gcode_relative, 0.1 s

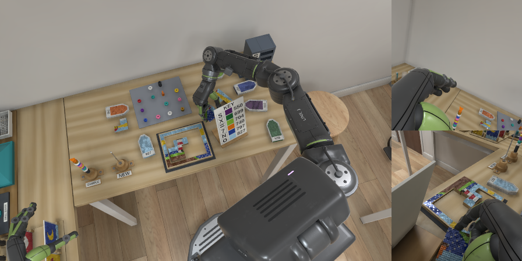R 490 -202 71, -50 -4 -86, -5 100 -2, 33, tips 15 14 124, 15 79 126, 6 45 63, -10 42 56, -22 42 51. L 361 371 374, 43 -73 -53, -90 -38 -21, 96, tips 15 12 123, 21 -106 124, 4 -106 125, -13 -107 122, -28 -104 102. Base. Camera 75 136 1044, 37 -23 -90, -59 -81 -4

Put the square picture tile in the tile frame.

T1 G91 G1 X-1.1 Y8.5 Z0.2 A0.0 B0.1 C4.3 S18.5
